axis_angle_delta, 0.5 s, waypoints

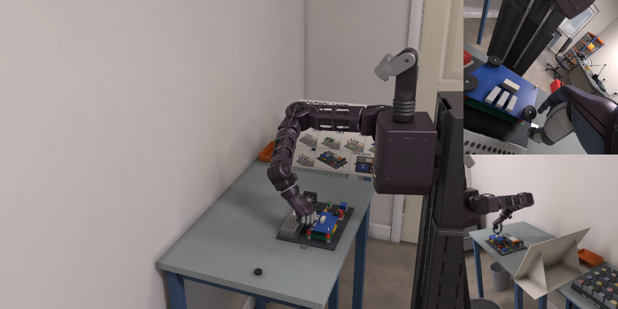R 337 32 64, 0 0 -100, -86 51 0, 17, tips 13 19 104, 12 59 105, 6 37 62, -8 34 55, -18 33 50. Base. Camera 288 1503 992, 17 -90 -41, -98 -17 -5

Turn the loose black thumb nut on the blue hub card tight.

position: -2.2 -0.8 -0.1; gripper: 1.7; thumb: 0.0 0.0 0.0; index: 0.0 0.0 0.0; middle: 0.0 0.0 -0.1; ring: 0.0 0.0 0.0; little: 0.0 0.0 -0.1
base: 0.0 0.0 0.0
